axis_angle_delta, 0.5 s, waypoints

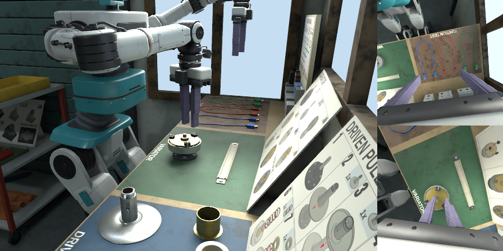R 403 -144 915, 1 -1 -100, 89 -45 1, 29. L 460 300 1081, 0 0 -100, 0 100 0, 128. Base. Camera 680 -951 1217, -31 89 -35, 94 33 0

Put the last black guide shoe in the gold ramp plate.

right position: -1.1 -11.1 3.3; rotation: -0.27 0.96 -0.10 0.3
left position: 0.0 0.0 0.0
base: 0.0 0.0 0.0
